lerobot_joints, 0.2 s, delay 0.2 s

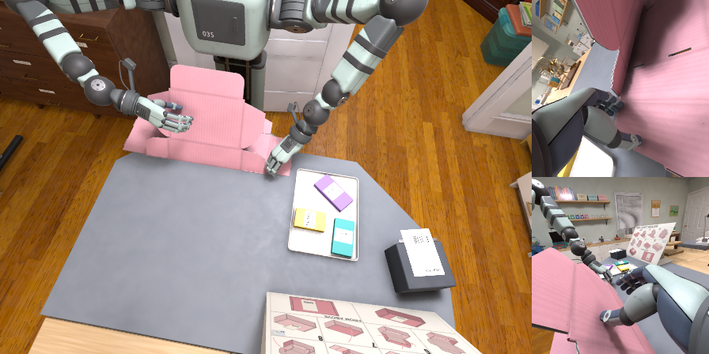R joints 107 59 58 120 4 -28 -41, 381 -49 157, -52 67 -53, 72 68 15, 50, tips 11 8 105, 18 70 106, 3 71 105, -10 71 102. L joints 141 46 -2 131 -4 10 -77, 398 228 15, 0 -1 -100, -76 65 0, 56, tips 12 -5 105, 18 -74 106, 3 -73 105, -11 -75 102. Torso joints 743. Base. Camera 856 226 765, -47 -3 -88, -16 99 5
{"right_j1.pos": 107.1, "right_j2.pos": 59.3, "right_j3.pos": 57.7, "right_j4.pos": 120.1, "right_j5.pos": 3.8, "right_j6.pos": -28.2, "right_j7.pos": -40.5, "right_grip.pos": 62, "right_thumb_x.pos": 11.2, "right_thumb_y.pos": 7.5, "right_thumb_z.pos": 104.6, "right_index_x.pos": 17.6, "right_index_y.pos": 70.1, "right_index_z.pos": 105.5, "right_middle_x.pos": 3.5, "right_middle_y.pos": 70.7, "right_middle_z.pos": 105.2, "right_ring_x.pos": -10.4, "right_ring_y.pos": 71.2, "right_ring_z.pos": 102.2, "left_j1.pos": 140.9, "left_j2.pos": 45.6, "left_j3.pos": -1.8, "left_j4.pos": 131.2, "left_j5.pos": -4.0, "left_j6.pos": 10.0, "left_j7.pos": -77.3, "left_grip.pos": 69, "left_thumb_x.pos": 12.2, "left_thumb_y.pos": -5.1, "left_thumb_z.pos": 104.9, "left_index_x.pos": 17.5, "left_index_y.pos": -73.7, "left_index_z.pos": 105.8, "left_middle_x.pos": 3.2, "left_middle_y.pos": -72.9, "left_middle_z.pos": 104.8, "left_ring_x.pos": -10.5, "left_ring_y.pos": -75.0, "left_ring_z.pos": 102.2, "t1.pos": 742.5, "forward.pos": 0.0, "left.pos": 0.0, "turn_left.pos": 0.0}

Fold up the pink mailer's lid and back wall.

{"right_j1.pos": 117.0, "right_j2.pos": 53.5, "right_j3.pos": 61.9, "right_j4.pos": 108.9, "right_j5.pos": 11.7, "right_j6.pos": -29.2, "right_j7.pos": -20.7, "right_grip.pos": 63, "right_thumb_x.pos": 11.6, "right_thumb_y.pos": 6.7, "right_thumb_z.pos": 104.5, "right_index_x.pos": 17.6, "right_index_y.pos": 69.5, "right_index_z.pos": 105.5, "right_middle_x.pos": 3.5, "right_middle_y.pos": 70.6, "right_middle_z.pos": 105.7, "right_ring_x.pos": -10.4, "right_ring_y.pos": 71.0, "right_ring_z.pos": 102.2, "left_j1.pos": 138.7, "left_j2.pos": 45.9, "left_j3.pos": -1.5, "left_j4.pos": 130.3, "left_j5.pos": -4.4, "left_j6.pos": 10.3, "left_j7.pos": -78.2, "left_grip.pos": 64, "left_thumb_x.pos": 13.0, "left_thumb_y.pos": -7.7, "left_thumb_z.pos": 104.7, "left_index_x.pos": 17.5, "left_index_y.pos": -72.7, "left_index_z.pos": 105.8, "left_middle_x.pos": 3.4, "left_middle_y.pos": -73.8, "left_middle_z.pos": 105.4, "left_ring_x.pos": -10.5, "left_ring_y.pos": -75.2, "left_ring_z.pos": 102.2, "t1.pos": 741.7, "forward.pos": 0.1, "left.pos": 0.0, "turn_left.pos": 0.0}
